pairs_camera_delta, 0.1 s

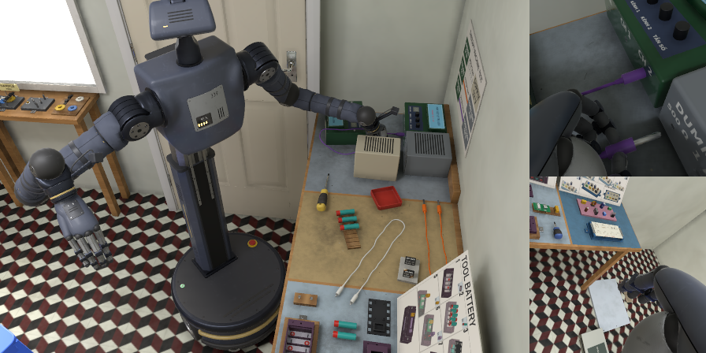R -399 162 1165, 7 73 68, 59 52 -62, 96, tips 15 -12 123, 21 106 124, 4 106 125, -13 107 122, -28 104 102. L 490 -114 1942, 43 83 35, -20 47 -86, 2, tips 18 -34 107, 19 -57 108, 6 -45 63, -10 -43 55, -22 -42 50. Base. Camera 1311, -7 -73 -68

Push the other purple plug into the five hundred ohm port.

R: position x=+0 y=+0 z=+0 | L: position x=+1 y=+0 z=+0 rotation rx=+0.3 ry=-0.5 rz=+0.1 grip=-2 thumb thumb_x=+1 thumb_y=-7 thumb_z=-3 index index_x=+1 index_y=+6 index_z=-3 middle middle_x=+0 middle_y=+0 middle_z=+0 ring ring_x=+0 ring_y=+0 ring_z=+0 little little_x=+0 little_y=+0 little_z=+0 | base forward=+0 left=+0 turn_left=+0.0
